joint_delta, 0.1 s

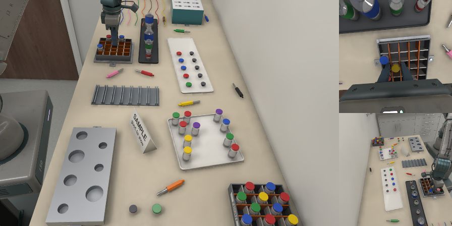R joints -47 39 7 86 -5 55 64, 421 451 46, -1 1 -100, -17 -99 -1, 30. Torso joints 476. Camera 404 -495 587, 20 66 -72, 97 -22 7

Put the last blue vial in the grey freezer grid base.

R500498501498501504499500
